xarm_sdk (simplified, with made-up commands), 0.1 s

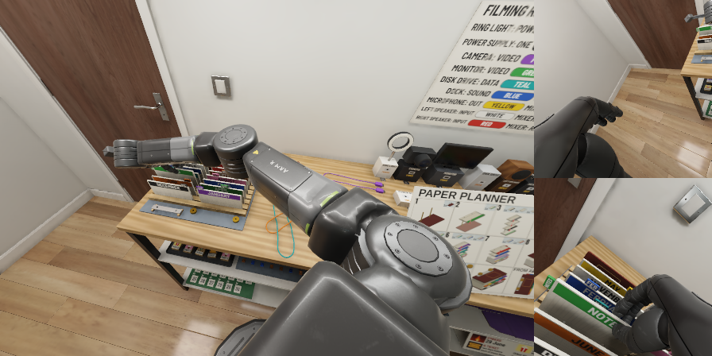R 679 -172 131, 11 -16 -98, 57 -80 19, 0, tips 15 40 124, 24 54 125, 6 55 125, -10 40 57, -21 40 52. L 273 342 476, 0 0 -100, -100 0 0, 96, tips 15 12 123, 21 -106 124, 4 -106 125, -13 -107 122, -28 -104 102. Base. Head -44 42. Camera 66 -56 585, 52 -51 -69, -69 -72 2
right.set_servo_cartesian([678.8, -172.1, 130.7, 168.9, 0.1, 35.2])
right.set_gripper_position(0)
right.move_thumb(14.9, 40.4, 124.0)
right.move_index(24.4, 54.1, 125.1)
right.move_middle(6.4, 54.6, 125.1)
right.move_ring(-9.7, 40.4, 57.5)
right.move_little(-21.5, 40.3, 52.5)
left.set_servo_cartesian([273.1, 342.2, 476.0, 179.9, 0.1, -90.1])
left.set_gripper_position(850)
left.move_thumb(15.0, 12.0, 123.1)
left.move_index(21.1, -105.6, 124.2)
left.move_middle(4.0, -106.2, 125.3)
left.move_ring(-12.6, -106.9, 121.5)
left.move_little(-28.2, -104.4, 102.2)
base.move(0.0, 0.0, 0.0)
head.move(-43.7, 42.1)

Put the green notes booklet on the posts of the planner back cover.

right.set_servo_cartesian([678.0, -172.3, 189.0, 168.9, 0.2, 35.3])
right.move_thumb(16.8, 57.3, 117.3)
right.move_index(22.1, 45.4, 121.5)
right.move_middle(6.1, 46.8, 121.5)
right.move_ring(-9.7, 41.0, 56.8)
right.move_little(-21.3, 40.8, 52.0)
left.set_servo_cartesian([272.7, 342.2, 476.1, 180.0, 0.1, -90.1])
